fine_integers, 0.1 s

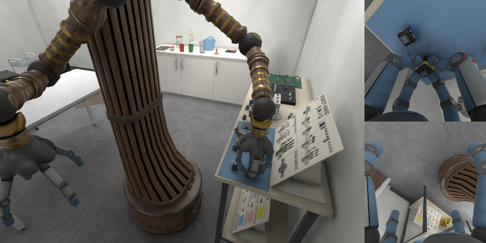R 50 -640 980, 0 0 -100, 0 100 0, 195, tips 0 -110 179, 109 0 179, 0 109 179, -109 0 179. L 591 -174 813, 4 -17 -99, -18 97 -17, 23, tips 0 21 178, 20 0 178, 0 -22 179, -19 0 178. Base. Camera 581 -784 1448, -37 74 -56, 90 43 -3
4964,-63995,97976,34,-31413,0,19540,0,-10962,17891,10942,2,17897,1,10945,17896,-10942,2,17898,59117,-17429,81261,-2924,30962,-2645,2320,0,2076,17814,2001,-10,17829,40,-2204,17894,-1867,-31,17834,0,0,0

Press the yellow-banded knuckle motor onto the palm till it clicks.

4965,-63981,97999,35,-31406,11,19540,0,-10955,17894,10935,1,17900,1,10935,17900,-10935,2,17900,59103,-17098,82959,-2918,30957,-2648,874,0,-648,16054,-1819,-8,14989,35,1916,15031,1853,-20,15010,-8,8,2
